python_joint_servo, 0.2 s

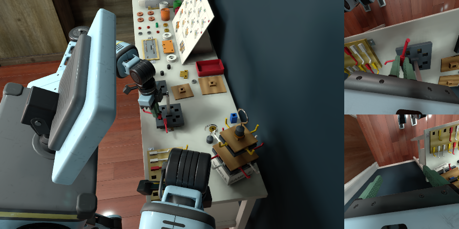R joints 154 44 -95 112 -55 100 -110, 388 -189 1182, 0 0 -100, 0 100 0, 110. L joints 130 89 -107 139 85 -80 24, 348 353 947, 15 -8 -99, 44 90 0, 11. Torso joints 425. Base. Camera 342 -451 1837, 6 66 -75, 99 -13 -3
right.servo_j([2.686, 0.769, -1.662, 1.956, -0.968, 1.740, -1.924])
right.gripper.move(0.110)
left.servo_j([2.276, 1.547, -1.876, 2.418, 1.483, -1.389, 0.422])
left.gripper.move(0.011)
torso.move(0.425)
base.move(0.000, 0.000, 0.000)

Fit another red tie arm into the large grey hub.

left.servo_j([2.268, 1.587, -1.859, 2.402, 1.467, -1.412, 0.533])
left.gripper.move(0.000)
